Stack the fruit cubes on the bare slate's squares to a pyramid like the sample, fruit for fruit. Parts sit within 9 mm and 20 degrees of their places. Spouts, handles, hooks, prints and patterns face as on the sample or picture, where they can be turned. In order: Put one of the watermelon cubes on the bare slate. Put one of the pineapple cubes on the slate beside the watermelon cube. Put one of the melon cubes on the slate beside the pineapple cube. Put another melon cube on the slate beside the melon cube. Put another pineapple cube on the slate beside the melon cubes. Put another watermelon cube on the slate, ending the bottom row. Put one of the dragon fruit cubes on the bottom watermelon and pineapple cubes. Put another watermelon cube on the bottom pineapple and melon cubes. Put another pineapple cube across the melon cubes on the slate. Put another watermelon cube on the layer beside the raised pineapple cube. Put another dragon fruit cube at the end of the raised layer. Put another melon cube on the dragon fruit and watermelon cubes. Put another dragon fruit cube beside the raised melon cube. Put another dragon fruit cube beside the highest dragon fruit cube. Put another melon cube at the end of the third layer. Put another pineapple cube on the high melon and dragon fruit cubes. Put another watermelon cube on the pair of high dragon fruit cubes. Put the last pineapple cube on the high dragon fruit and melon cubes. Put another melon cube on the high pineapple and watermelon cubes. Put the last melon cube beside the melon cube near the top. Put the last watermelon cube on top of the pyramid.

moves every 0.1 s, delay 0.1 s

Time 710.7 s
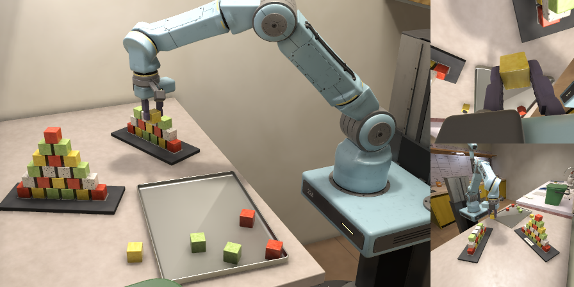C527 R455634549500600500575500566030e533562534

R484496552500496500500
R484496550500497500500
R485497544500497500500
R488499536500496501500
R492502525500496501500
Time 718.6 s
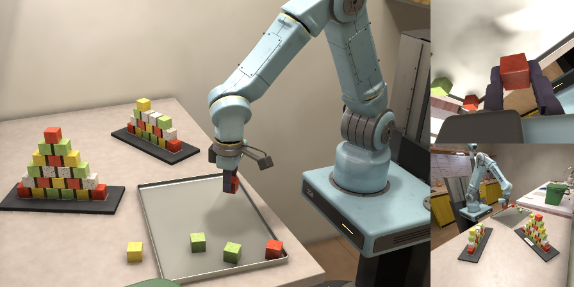C527 R507651490500600500534500594030e564547515

R471488547500505500500
R471488547500506500500
R470488547501506500500
R470489546501506500500
R470489546500506500500
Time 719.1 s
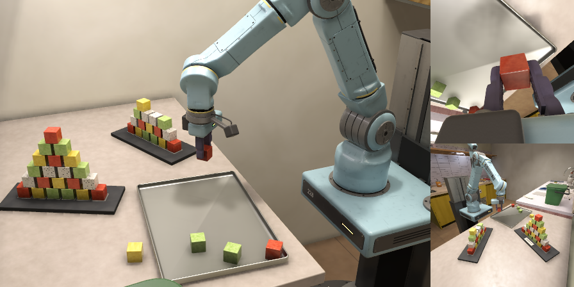C527 R490644516500600500544500590030e558548525

R470489547500505500500
R470489546500505500500
R471489545500506501500
R471490547500506501500
R470490547500506500500
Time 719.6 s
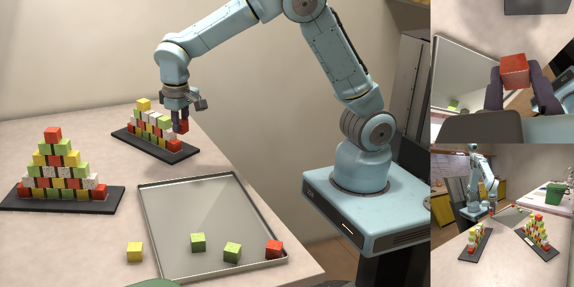C527 R474638541500600500553500585030e548552533

R470490546500505500500
R470491546500505500500
R471492546501506500500
R474494540501506500500
R479496532500505501500
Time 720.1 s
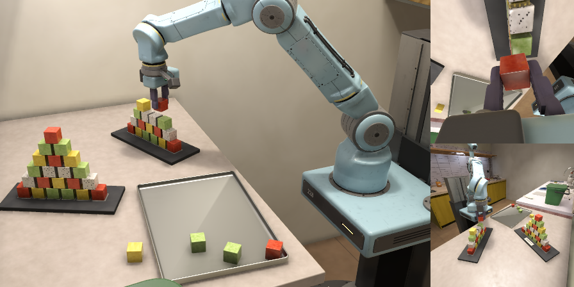C527 R458633566500600500562500579030e534561544

R486500521500504501500
R492503512500504500500
R497502504
hold
R500500500
